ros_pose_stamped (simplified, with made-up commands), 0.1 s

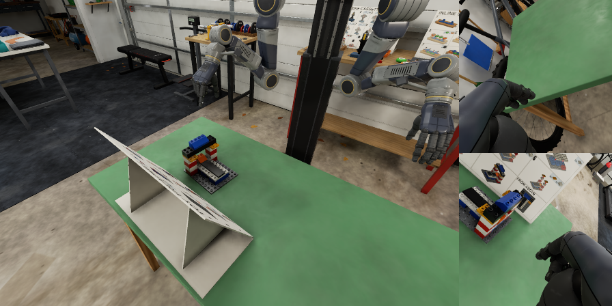R 358 -338 182, -1 -1 -100, 99 -16 -1, 60, tips 15 -5 124, 15 95 127, 6 44 74, -10 40 66, -22 39 59. L 289 370 135, 0 0 -100, -99 -11 0, 96, tips 15 12 123, 21 -106 124, 4 -106 125, -13 -107 122, -28 -104 102. Base. Camera 1026 120 563, -68 -37 -63, -47 88 -2
right_pose: {position: {x: 0.3584, y: -0.3379, z: 0.1825}, orientation: {x: -0.761, y: -0.649, z: 0.007, w: 0.002}}
right_gripper: {position: 0.0598}
right_thumb: {thumb_x: 0.0151, thumb_y: -0.0054, thumb_z: 0.1244}
right_index: {index_x: 0.0151, index_y: 0.0951, index_z: 0.1268}
right_middle: {middle_x: 0.0062, middle_y: 0.0438, middle_z: 0.0742}
right_ring: {ring_x: -0.0102, ring_y: 0.0403, ring_z: 0.0657}
right_little: {little_x: -0.0216, little_y: 0.0391, little_z: 0.0595}
left_pose: {position: {x: 0.2887, y: 0.3704, z: 0.1346}, orientation: {x: -0.743, y: 0.669, z: 0.001, w: 0.001}}
left_gripper: {position: 0.0960}
left_thumb: {thumb_x: 0.0150, thumb_y: 0.0120, thumb_z: 0.1231}
left_index: {index_x: 0.0211, index_y: -0.1057, index_z: 0.1242}
left_middle: {middle_x: 0.0040, middle_y: -0.1062, middle_z: 0.1253}
left_ring: {ring_x: -0.0126, ring_y: -0.1069, ring_z: 0.1215}
left_little: {little_x: -0.0282, little_y: -0.1044, little_z: 0.1022}
base: {forward: 0.0000, left: 0.0000, turn_left: 0.000}

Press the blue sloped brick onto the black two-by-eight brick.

finished: true
